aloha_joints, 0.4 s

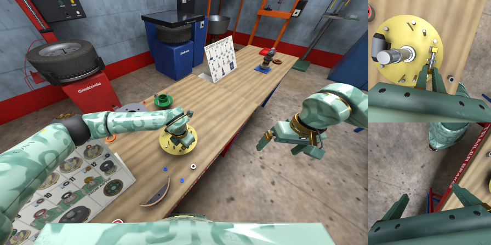R joints 105 78 -108 132 -124 99 -150, 338 -330 191, 0 0 -100, 13 99 0, 110. L joints 72 18 -90 101 -150 94 13, 425 -1 82, 15 -14 -98, -69 -73 -1, 13. Torso joints 372. Base. Head 0 50. Camera 131 -1 585, 64 0 -77, 0 -100 0
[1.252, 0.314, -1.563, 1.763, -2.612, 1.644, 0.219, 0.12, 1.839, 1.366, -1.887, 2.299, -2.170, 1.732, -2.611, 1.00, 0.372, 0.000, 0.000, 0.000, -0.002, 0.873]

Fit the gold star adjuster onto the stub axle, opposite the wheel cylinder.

[1.245, 0.320, -1.591, 1.755, -2.611, 1.592, 0.246, 0.00, 1.841, 1.367, -1.886, 2.299, -2.169, 1.734, -2.612, 1.00, 0.372, 0.000, 0.000, 0.000, -0.001, 0.873]
